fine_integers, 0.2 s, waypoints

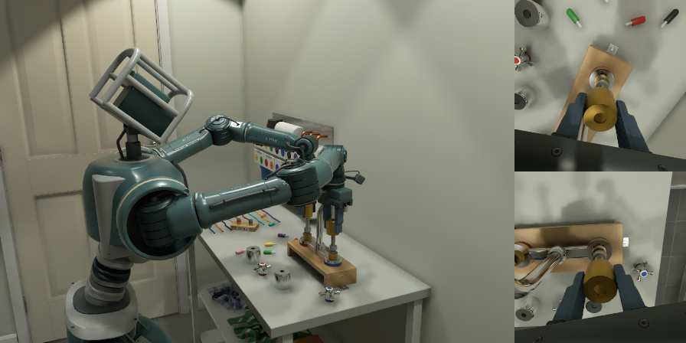R 557 -94 968, 0 -1 -100, 18 -98 1, 36. L 556 66 970, 0 0 -100, 98 21 0, 36. Base. Camera -88 -1172 1444, 35 91 -24, 93 -37 -3
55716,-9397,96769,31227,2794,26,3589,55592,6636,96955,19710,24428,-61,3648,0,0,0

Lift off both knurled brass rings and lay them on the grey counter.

52671,-10661,100169,31318,1429,21,14,52391,6253,99855,20963,23364,-63,0,-4,24,1
